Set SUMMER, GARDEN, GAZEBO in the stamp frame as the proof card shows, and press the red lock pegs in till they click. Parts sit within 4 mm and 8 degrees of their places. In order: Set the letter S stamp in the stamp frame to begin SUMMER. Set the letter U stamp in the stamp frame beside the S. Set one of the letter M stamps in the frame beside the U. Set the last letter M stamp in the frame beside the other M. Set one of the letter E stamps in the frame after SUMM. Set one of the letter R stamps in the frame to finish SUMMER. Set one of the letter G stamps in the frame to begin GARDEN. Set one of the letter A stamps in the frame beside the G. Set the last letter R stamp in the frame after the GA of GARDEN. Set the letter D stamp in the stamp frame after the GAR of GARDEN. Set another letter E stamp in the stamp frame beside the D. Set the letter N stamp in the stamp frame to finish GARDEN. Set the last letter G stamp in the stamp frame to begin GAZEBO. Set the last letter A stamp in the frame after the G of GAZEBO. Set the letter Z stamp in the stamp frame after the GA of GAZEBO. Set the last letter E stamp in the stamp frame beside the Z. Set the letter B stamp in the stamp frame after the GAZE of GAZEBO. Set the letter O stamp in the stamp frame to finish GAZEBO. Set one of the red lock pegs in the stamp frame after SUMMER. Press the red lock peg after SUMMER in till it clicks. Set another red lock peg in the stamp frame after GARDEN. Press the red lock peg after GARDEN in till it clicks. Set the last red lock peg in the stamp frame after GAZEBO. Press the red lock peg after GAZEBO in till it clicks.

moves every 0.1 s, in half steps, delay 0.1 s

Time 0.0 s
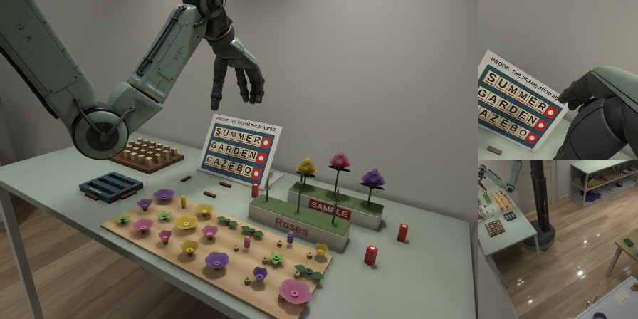C522 R500542459500600500562500578115t519487648i527625649m505626650r484626645e435547400

hold
B500500497
B500500491
B500500481
B500500471
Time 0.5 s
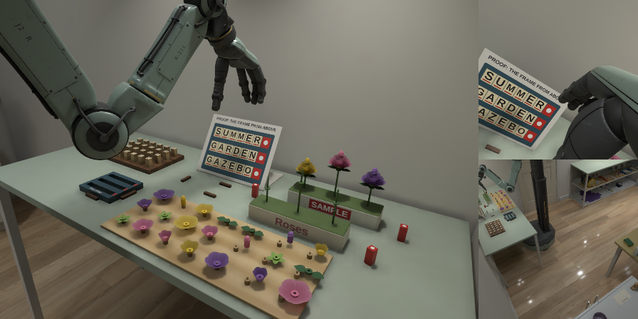C522 R502542457500600500564500577115t519487648i527625649m505626650r484626645e435547399

R502500496 B500500463
B500500456
B500500449
B500500444
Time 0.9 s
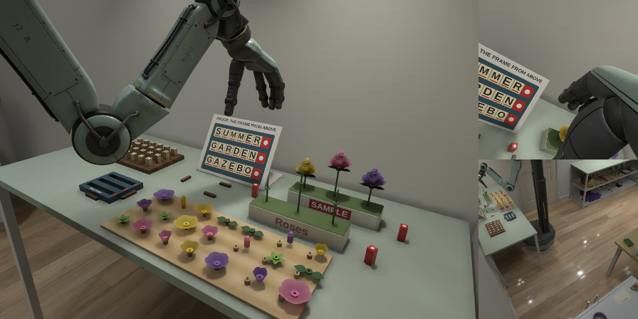C522 R514542439500600500574500567115t519487648i527625649m505626650r484626645e440547392

B500500440
R501500498 B500500437
B500500436
B500500436
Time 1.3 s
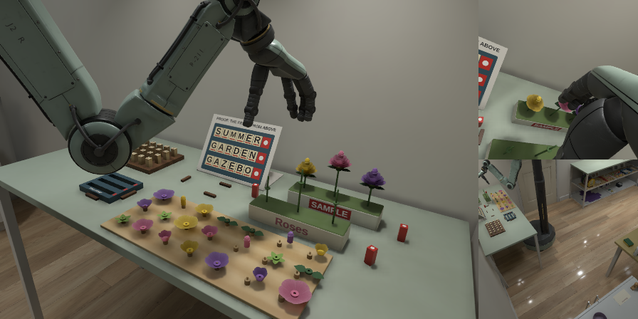C522 R527542413500600500585500552115t519487648i527625649m505626650r484626645e445547381

B500500438
B500500441
B500500445
B500500450
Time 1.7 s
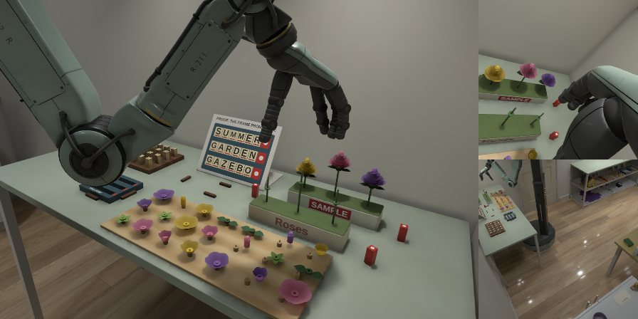C522 R534542387500600500593500536115t519487648i527625649m505626650r484626645e448547370

B500500457
R501500503 B500500465
B500500473
B500500482
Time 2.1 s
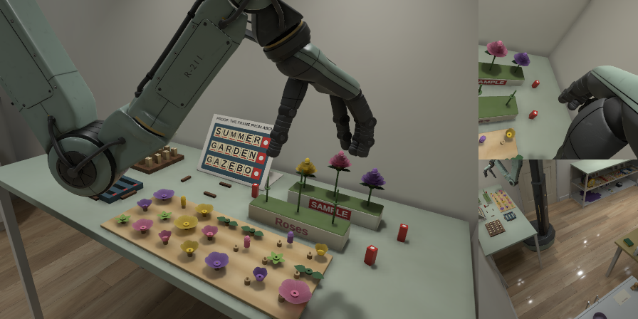C522 R536542372500600500597500526115t519487648i527625649m505626650r484626645e448547364

R498498504 B500500492
hold
R499500502
hold
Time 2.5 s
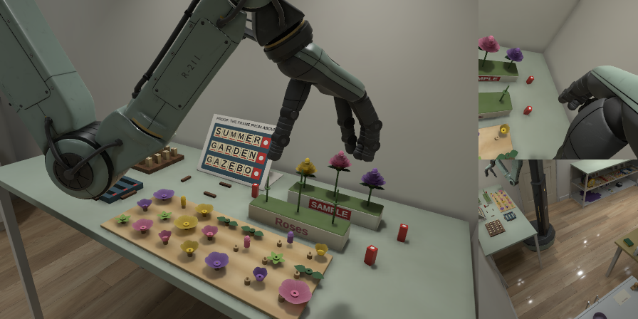C522 R536542369500600500597500523115t519487648i527625649m505626650r484626645e448547362

hold
hold
Ri499500500m500497500
Ri497500500m500477497r500485501
Ri495500500m501444479r500454492
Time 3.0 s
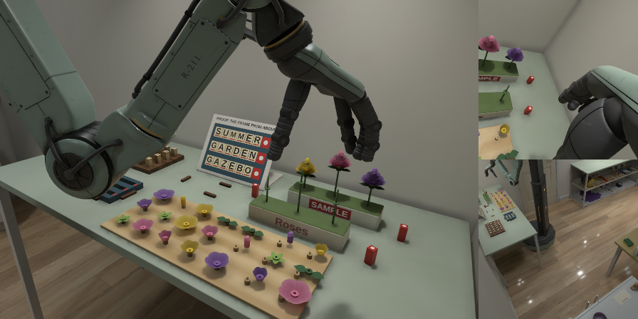C522 R536542369500600500597500524115t519487648i526625649m505618649r484622646e448547362

Ri494500499m502436451r502429461
Rm502457447r503443442
Rm502485465r503474451
Rm501497487r501495476
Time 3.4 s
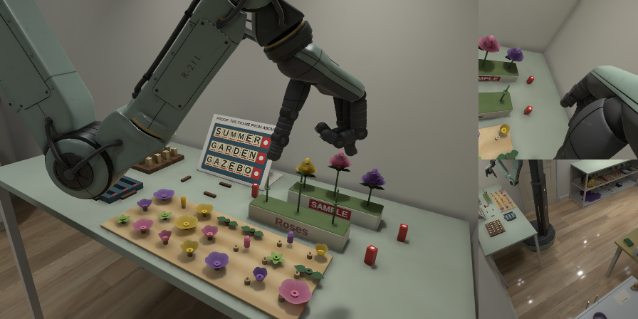C522 R536542369500600500597500523081t519487647i520620650m507554597r486549597e448547362

Rm500499496r500499492
Rt500501500i499501500r500500494
R490504511500498500500t500504501i499497500m500500499r500501496
R477508527500496500500t500507501i500494500
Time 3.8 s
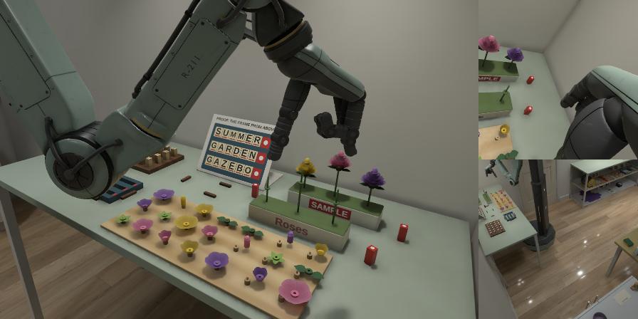C522 R536542369500600500597500524079t520488648i520620650m508552590r487548581e448547362

R459512545497492501500t500509501i500491500
R445516563497490501500t500510500i500491499
R432520575499488502500t500510500i500490500
R424524584498484504500t500510500i500490500
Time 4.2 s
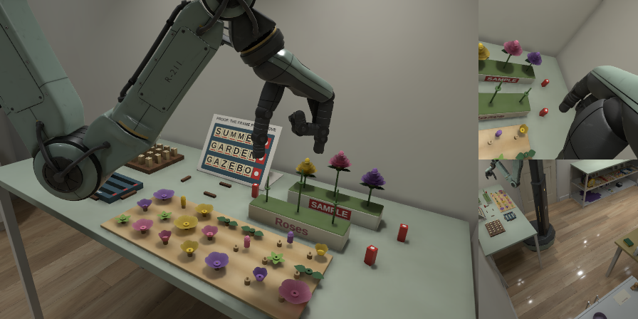C522 R526545380500600499596500530062t520500649i520608650m508552590r487549580e441550366

R418524587498482504500t500511500i500490500
R415524588498480504500t500511500i500490500
R413524588500480504500t500511500i500490500
R411522587501478503500t500510500i500489500
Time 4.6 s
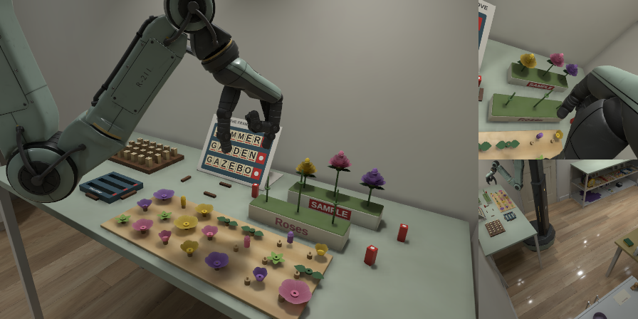C522 R507550399498600496590503543042t520513649i520595650m508552590r487549580e427554370

R410522584501476503500t499510500i500489500
R410522584500476504500t500510500i501489500
R410520584500474504500t500510500i501490500
R409520583503472503500t500510500i500495500
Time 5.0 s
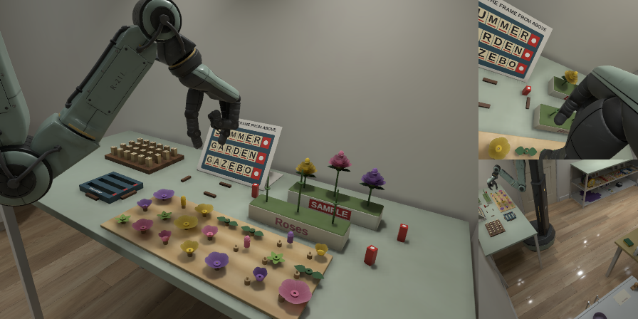C522 R485556420497600494580505560020t519527649i521580650m508552590r487549580e411555369

R405520582503472503500t500500499
R404520579503472503500t501510497i502488497m500500498r500500498
R404520579504470502500t500501500i500498500m500501500r500499500
R402520578504470502500t500502501m500500501r500500501
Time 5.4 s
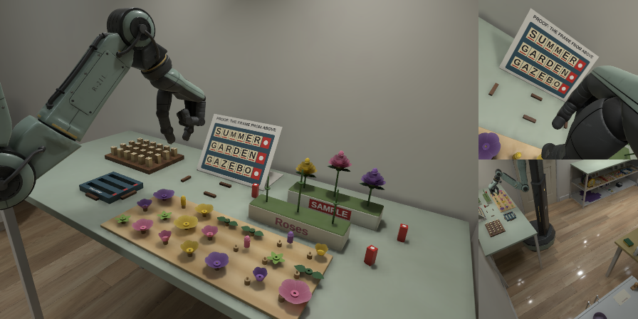C522 R466559435498600494568506574009t520534647i522572649m508552588r487549579e406556366

R401518575505470503500t499500501r500500501
R399516575505470503500t500504499i500496499m500499500
R404516570505472503500t501515496i502485495m500500496r500500497
R411514564506474501500t500501500i500502500m500501500r500500499
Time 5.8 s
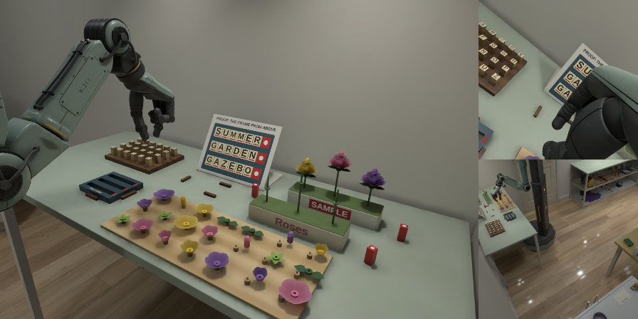C522 R442564453499600496547504588002t520539647i522569648m508552588r487548579e405556363

R421512556506478501500i499507502m500500501r500500501
R434510547506482501500m500500502
R450508536504486500500t500497501r500500501
R461506526504490502500
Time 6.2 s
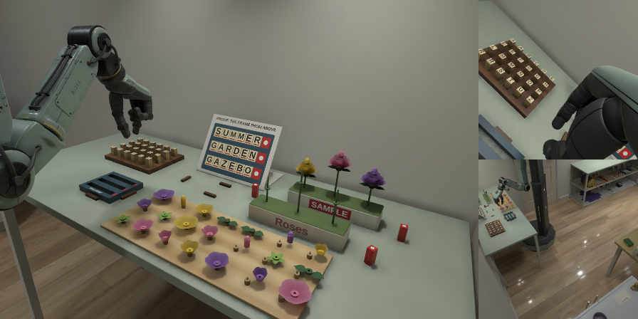C522 R427566463501600499534501594009t519536648i521576650m508553590r487548580e406556364

R476504518504494502500
hold
hold
hold
